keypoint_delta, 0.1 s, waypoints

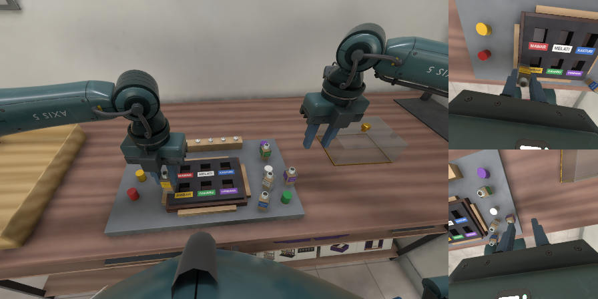R 219 318 339, -1 100 0, 100 1 9, 34. L -131 364 267, 0 100 -1, 100 -1 -4, 25. Base. Camera 478, 0 71 70, 100 0 0

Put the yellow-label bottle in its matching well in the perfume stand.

R499500500502500499502499500 L522505511476500505524500498 B500500500
